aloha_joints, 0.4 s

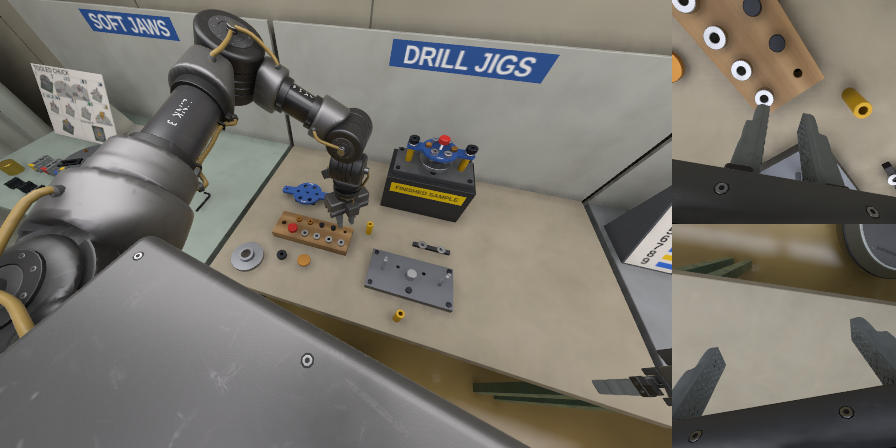R joints 113 72 -120 130 -79 0 115, 361 -441 170, 0 0 -100, -51 86 0, 110. L joints 102 23 -122 109 -60 2 44, 486 190 120, 0 0 -100, 78 -62 0, 26. Torso joints 774. Base. Head 27 54. Camera 115 33 660, 52 27 -81, 45 -89 0
[1.784, 0.409, -2.135, 1.903, -1.055, 0.033, 0.775, 0.24, 1.964, 1.255, -2.094, 2.265, -1.384, -0.004, 2.009, 1.00, 0.774, 0.000, 0.000, 0.000, 0.471, 0.942]

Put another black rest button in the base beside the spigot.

[1.717, 0.500, -2.184, 1.814, -1.013, -0.003, 0.602, 0.24, 1.967, 1.256, -2.093, 2.263, -1.386, -0.001, 2.006, 1.00, 0.773, 0.000, 0.000, 0.000, 0.471, 0.942]
